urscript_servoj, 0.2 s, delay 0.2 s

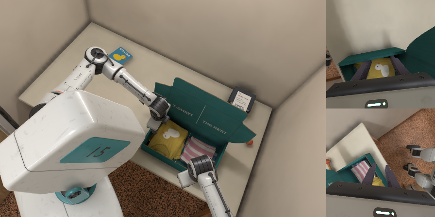R joints 105 30 -107 110 92 -76 -6, 438 -105 172, 12 -1 -99, -99 10 -12, 35. L joints 78 44 -95 107 67 -82 9, 464 206 68, 15 9 -98, 83 52 18, 70. Torso joints 405. Base. Camera 134 -188 1179, 31 37 -88, 87 -48 11
servoj([1.8277, 0.5314, -1.8703, 1.9174, 1.6039, -1.3289, -0.1014]) # right
rq_move(184) # right
servoj([1.3583, 0.7649, -1.6516, 1.8729, 1.1735, -1.4229, 0.1492]) # left
rq_move(115) # left
set_torso([0.405])
set_base([0.000, 0.000, 0.0000])

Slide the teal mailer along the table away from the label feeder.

servoj([1.8291, 0.5306, -1.8693, 1.9171, 1.6056, -1.3303, -0.1017]) # right
servoj([1.3743, 0.9139, -1.6880, 1.9848, 1.1673, -1.3905, 0.1224]) # left
set_torso([0.404])
set_base([0.000, 0.000, 0.0002])
